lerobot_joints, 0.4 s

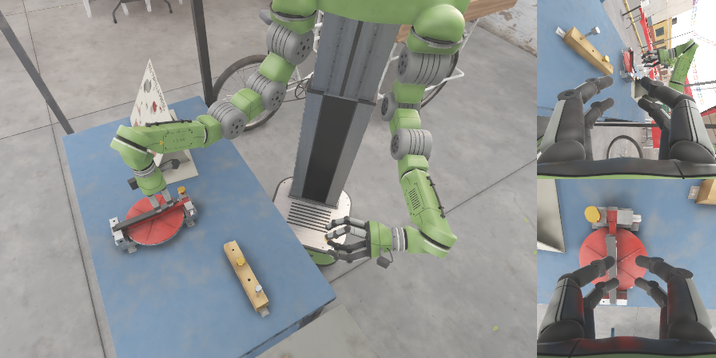R joints 28 37 35 45 105 165 26, 570 -458 964, -3 3 -100, 64 77 1, 27, tips 18 -23 146, 18 20 145, -18 20 145, -18 -20 145. L joints 12 -5 81 18 113 -115 111, 576 56 1011, 15 -95 -28, -30 -31 90, 36, tips 18 26 147, 18 -26 147, -18 -26 147, -18 26 147. Torso joints 683. Base. Camera 1004 -30 1768, -60 -14 -79, -27 96 4
{"right_j1.pos": 28.5, "right_j2.pos": 36.7, "right_j3.pos": 34.8, "right_j4.pos": 44.9, "right_j5.pos": 105.3, "right_j6.pos": 165.5, "right_j7.pos": 26.4, "right_grip.pos": 21, "right_thumb_x.pos": 18.4, "right_thumb_y.pos": -23.0, "right_thumb_z.pos": 145.6, "right_index_x.pos": 18.4, "right_index_y.pos": 20.0, "right_index_z.pos": 144.7, "right_middle_x.pos": -18.4, "right_middle_y.pos": 19.8, "right_middle_z.pos": 144.9, "right_ring_x.pos": -18.4, "right_ring_y.pos": -19.7, "right_ring_z.pos": 144.9, "left_j1.pos": 12.3, "left_j2.pos": -4.8, "left_j3.pos": 81.2, "left_j4.pos": 17.6, "left_j5.pos": 112.6, "left_j6.pos": -115.2, "left_j7.pos": 110.8, "left_grip.pos": 29, "left_thumb_x.pos": 18.0, "left_thumb_y.pos": 26.2, "left_thumb_z.pos": 147.0, "left_index_x.pos": 18.4, "left_index_y.pos": -26.1, "left_index_z.pos": 146.8, "left_middle_x.pos": -18.4, "left_middle_y.pos": -26.2, "left_middle_z.pos": 146.8, "left_ring_x.pos": -18.4, "left_ring_y.pos": 26.2, "left_ring_z.pos": 147.0, "t1.pos": 682.7, "forward.pos": 0.0, "left.pos": 0.0, "turn_left.pos": 0.0}

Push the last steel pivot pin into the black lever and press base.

{"right_j1.pos": 17.5, "right_j2.pos": 22.3, "right_j3.pos": 42.0, "right_j4.pos": 63.4, "right_j5.pos": 104.1, "right_j6.pos": 162.5, "right_j7.pos": 31.5, "right_grip.pos": 26, "right_thumb_x.pos": 18.4, "right_thumb_y.pos": -25.0, "right_thumb_z.pos": 146.6, "right_index_x.pos": 18.4, "right_index_y.pos": 24.0, "right_index_z.pos": 146.7, "right_middle_x.pos": -18.4, "right_middle_y.pos": 24.8, "right_middle_z.pos": 146.9, "right_ring_x.pos": -18.4, "right_ring_y.pos": -24.7, "right_ring_z.pos": 146.9, "left_j1.pos": 12.2, "left_j2.pos": -4.8, "left_j3.pos": 81.2, "left_j4.pos": 17.6, "left_j5.pos": 112.5, "left_j6.pos": -115.1, "left_j7.pos": 110.8, "left_grip.pos": 29, "left_thumb_x.pos": 18.1, "left_thumb_y.pos": 26.1, "left_thumb_z.pos": 147.1, "left_index_x.pos": 18.4, "left_index_y.pos": -25.8, "left_index_z.pos": 147.1, "left_middle_x.pos": -18.4, "left_middle_y.pos": -26.9, "left_middle_z.pos": 146.9, "left_ring_x.pos": -18.4, "left_ring_y.pos": 27.0, "left_ring_z.pos": 147.1, "t1.pos": 682.7, "forward.pos": 0.0, "left.pos": 0.2, "turn_left.pos": 0.0}
